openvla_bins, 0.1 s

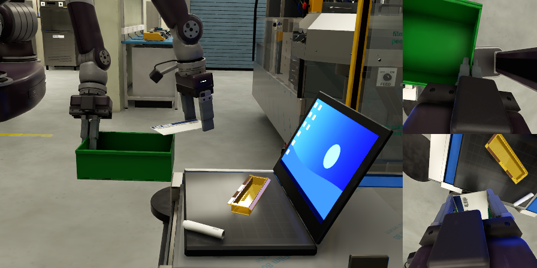R -6 -31 1001, 12 93 35, 50 25 -83, 76. L -275 29 1002, -1 98 -21, -100 -1 -2, 8. Camera 1206, 2 -96 -28

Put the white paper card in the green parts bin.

111 130 121 129 145 132 201 128 128 128 128 128 128 16
